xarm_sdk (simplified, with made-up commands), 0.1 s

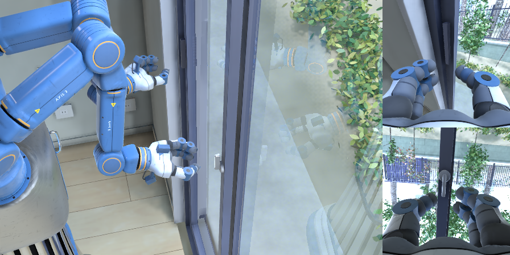R 501 -189 1096, 94 -14 -32, 14 99 -2, 28, tips 0 -27 116, 15 25 117, -15 23 117. L 553 222 1048, 90 39 -17, 39 -92 0, 30, tips 0 27 116, 15 -26 117, -15 -26 118. Camera 153 -1141 2367, 23 62 -75, 93 -36 -1
right.set_servo_cartesian([500.9, -189.3, 1095.7, -177.2, 71.2, 174.4])
right.set_gripper_position(206)
right.move_thumb(0.0, -26.5, 115.5)
right.move_index(14.8, 24.5, 117.2)
right.move_middle(-15.4, 23.2, 116.9)
left.set_servo_cartesian([553.2, 222.2, 1048.1, -178.9, -79.9, 22.1])
left.set_gripper_position(223)
left.move_thumb(0.0, 26.7, 116.0)
left.move_index(15.1, -26.1, 117.4)
left.move_middle(-15.4, -25.9, 117.6)

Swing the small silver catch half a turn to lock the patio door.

right.set_servo_cartesian([493.1, -188.2, 1096.4, -178.0, 69.6, 173.7])
right.set_gripper_position(210)
right.move_thumb(0.0, -26.6, 115.5)
right.move_index(14.4, 24.9, 117.2)
right.move_middle(-15.4, 24.1, 117.0)
left.set_servo_cartesian([553.2, 222.1, 1048.0, -178.9, -79.9, 22.1])
left.set_gripper_position(224)
left.move_thumb(0.0, 26.8, 116.0)
left.move_index(15.5, -26.5, 117.5)
left.move_middle(-15.5, -25.8, 117.6)
